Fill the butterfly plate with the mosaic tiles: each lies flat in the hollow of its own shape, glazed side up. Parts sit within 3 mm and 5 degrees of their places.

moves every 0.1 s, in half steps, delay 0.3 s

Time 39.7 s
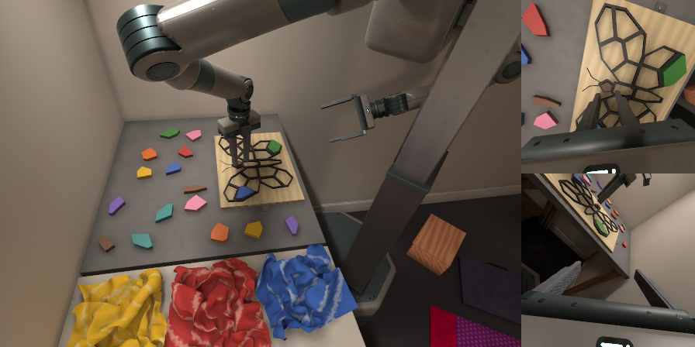C544 R572659491409541504474435571128e707589483 L492664435503600497585500553045e456547379

L587498377502512501500e553512387
L588498375502512501500
L587498377502512501500e560500390
L587498377502512501500
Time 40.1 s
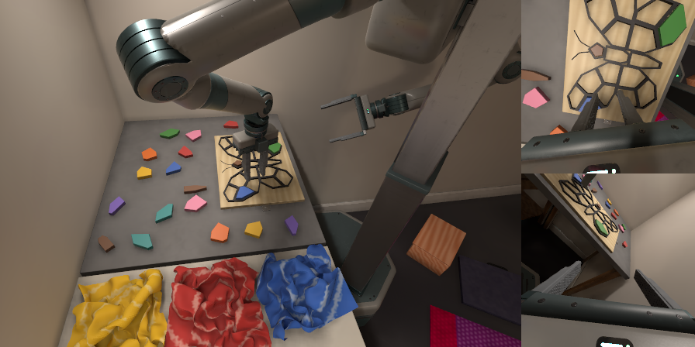C544 R572659491409541504474435571128e707589483 L505663416502600498588499548045e461548364

L587498377502510501500
L582504385504510501500
L572514399504510501500e554496431
L557522421
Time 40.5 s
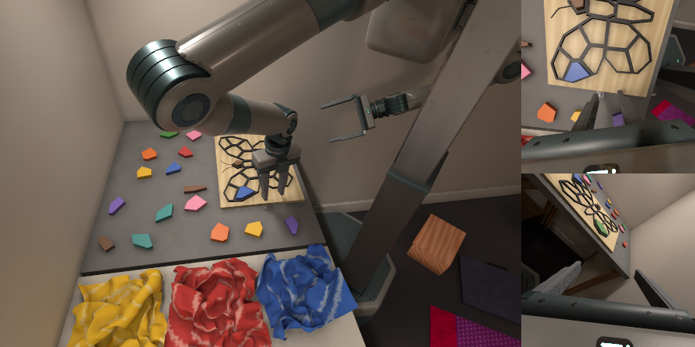C544 R572658490409541504474435571128e707589483 L518663396501600499591499542045e470548347

L540526445500506500500
L523522466
L511516483
L507510494
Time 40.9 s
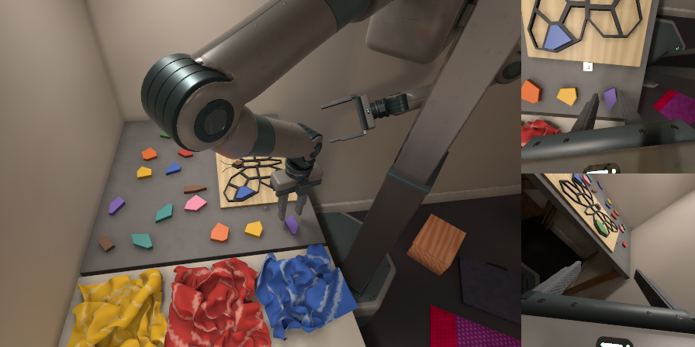C544 R573659490409541504474434571128e707589483 L529666380500600501593499538045e479548335

hold
hold
hold
hold
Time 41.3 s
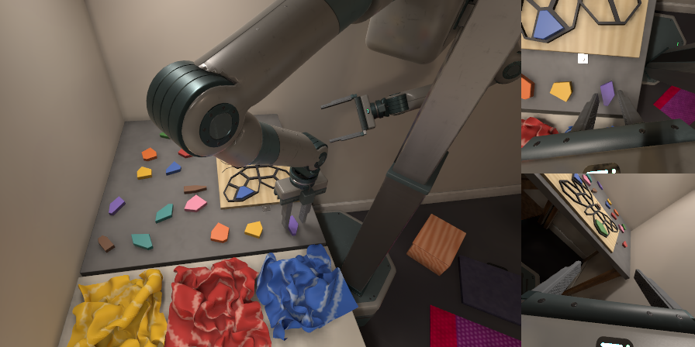C544 R572659490409541504474435571128e707589483 L531669377501600500593499537045e480549334

L499498502
L499500502
L498510506500498500500
L499520508500496500500
L500522506
L500518504
hold
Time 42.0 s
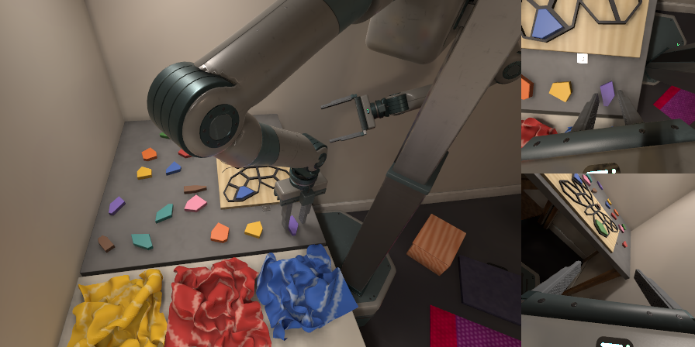C544 R572659490409541504474434571128e707589483 L531670377501600500593499537045e480550334

hold
hold
L502500501499500502481
hold
